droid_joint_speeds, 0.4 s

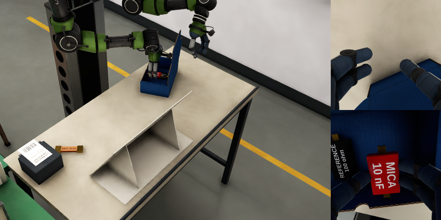R joints -56 -1 90 33 -71 109, 269 148 878, 8 -1 -100, 50 -86 5, 32, tips 0 -26 144, 12 23 146, -12 22 146. L joints 26 -9 118 44 -112 76, 410 286 1007, 21 0 -98, 0 -100 0, 35, tips 0 26 146, 12 -25 147, -12 -25 147. Torso joints 784. Base. Camera 1246 -901 2012, -47 55 -69, 73 69 5

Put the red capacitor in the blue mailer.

[-0.02, 0.11, -0.43, 0.06, 0.27, -0.19, 0.87, 0.000, 0.000, 0.000, 0.000, 0.000, 0.000, 0.000, 0.000, 0.000, 0.00, 0.00, 0.00, 0.00, 0.00, 0.00, 0.73, 0.000, 0.000, 0.000, 0.000, 0.000, 0.000, 0.000, 0.000, 0.000, 0.000, 0.000, 0.000, 0.000]
